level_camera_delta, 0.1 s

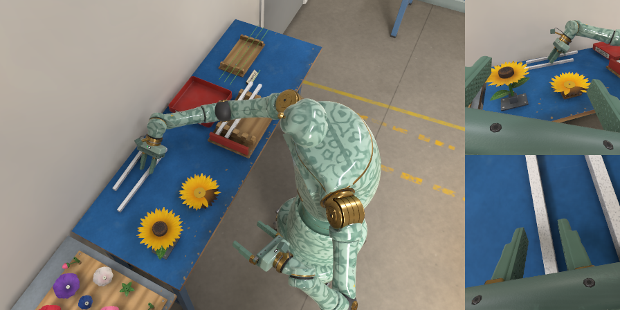R -428 1584 976, -31 76 -58, -87 1 48, 36. L 1 1308 551, -74 7 67, 65 31 69, 110. Base. Camera 1621, -3 84 55, 100 4 0

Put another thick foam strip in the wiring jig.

R500506500500501500500 L500500500 B500500500
